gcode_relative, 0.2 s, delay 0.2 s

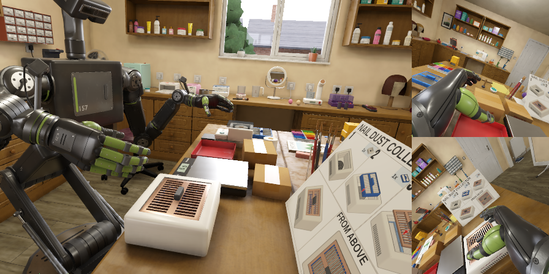R 504 -244 213, 28 90 -32, 94 -33 -10, 91, tips 15 -6 124, 21 99 126, 4 100 125, -12 100 122, -28 100 105. L 420 361 184, 79 -49 -38, -60 -73 -33, 91, tips 15 7 124, 21 -99 126, 4 -100 125, -12 -100 122, -28 -100 105. Base. Camera 874 -616 394, -44 85 -30, 88 48 6

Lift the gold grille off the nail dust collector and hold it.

T1 G91 G1 X6.6 Y8.2 Z-8.6 A-6.8 B-1.5 C3.2 S54.9
T1 M100 (thumb) 0.0 7.1 0.0
T1 M100 (index) 0.0 -7.3 0.1
T1 M100 (middle) 0.0 -7.2 0.0
T1 M100 (ring) 0.0 -7.1 0.0
T1 M100 (little) 0.2 -4.4 0.5
T2 G91 G1 X35.2 Y-26.2 Z-6.6 A7.1 B3.1 C-2.0 S55.7
T2 M100 (thumb) 0.0 -6.0 0.2
T2 M100 (index) 0.0 7.3 0.1
T2 M100 (middle) 0.0 7.1 0.0
T2 M100 (ring) 0.0 7.1 0.0
T2 M100 (little) 0.2 4.5 0.5
